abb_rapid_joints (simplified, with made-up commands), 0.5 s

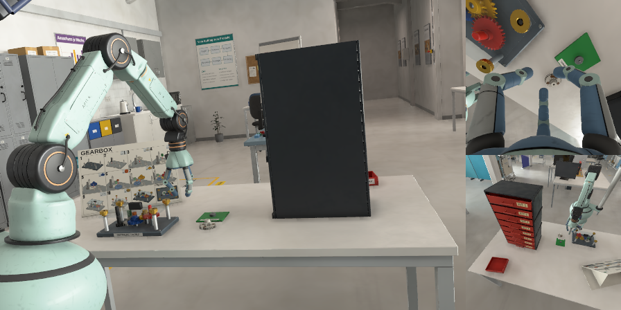R joints -10 28 98 -2 43 57, 483 88 123, 0 1 -100, 69 -73 -1, 39, tips 0 -28 146, 24 13 146, -24 14 146. Torso joints 205. Base. Camera -524 -1008 472, 75 64 -16, 63 -77 -12
MoveAbsJ [-9.7,28.1,98.3,-1.9,43.4,57.4], v10, fine, tool0;
g_MoveTo 39.5;
Set_thumb [0.0,-27.8,146.1];
Set_index [24.3,13.3,146.1];
Set_middle [-23.8,14.4,146.1];
Set_torso [205.2];
Set_base [0.0,0.0,0.0];

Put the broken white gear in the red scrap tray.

MoveAbsJ [-0.8,32.2,98.5,0.0,39.2,-11.8], v200, fine, tool0;
g_MoveTo 39.9;
Set_thumb [0.0,-27.8,146.0];
Set_index [24.3,13.4,146.1];
Set_middle [-23.7,14.4,146.2];
Set_base [-0.1,-0.1,0.0];
